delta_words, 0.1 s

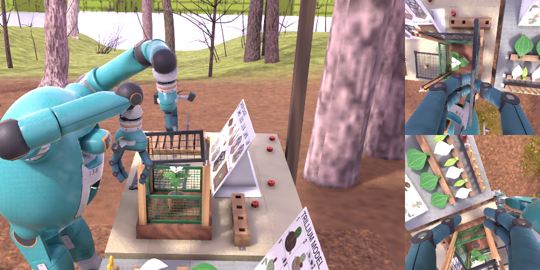R -179 630 1135, 0 100 0, -94 0 34, 40, tips 0 -29 145, 12 28 146, -12 28 147. L -85 584 1347, 7 99 13, 0 13 -99, 0, tips 0 9 144, 12 -7 146, -12 -8 146. Base. Camera 974, 1 40 92, 100 -2 0

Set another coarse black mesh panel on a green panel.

R right 0 close 1t500500500i500499500m500500500 L left 1 down 6 away 1 tipaway 0t500475485i500521489m500520490 B500500500
